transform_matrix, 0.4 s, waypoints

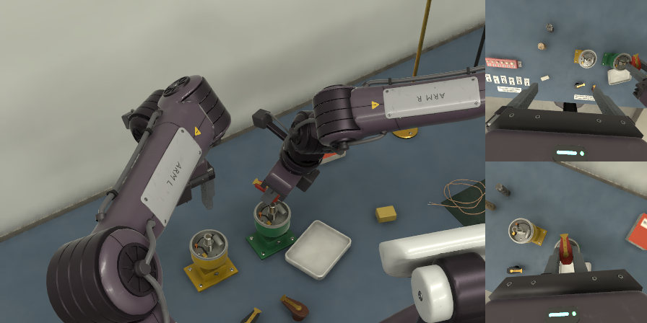R 556 -114 146, 33 18 -93, 47 -88 0, 23. L 510 98 267, 0 0 -100, 0 -100 0, 110. Camera -183 372 1208, 58 -33 -74, -52 -86 -2
right matrix: 0.817 0.472 0.332 0.556 0.438 -0.882 0.175 -0.114 0.376 0.002 -0.927 0.146; gripper: 0.023
left matrix: 1.000 0.000 -0.002 0.510 0.000 -1.000 0.002 0.098 -0.002 -0.002 -1.000 0.267; gripper: 0.110

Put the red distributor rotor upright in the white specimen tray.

right matrix: 0.815 0.472 0.337 0.532 0.436 -0.881 0.181 -0.133 0.382 0.000 -0.924 0.150; gripper: 0.013
left matrix: 1.000 0.000 -0.001 0.510 0.000 -1.000 0.001 0.098 -0.001 -0.001 -1.000 0.267
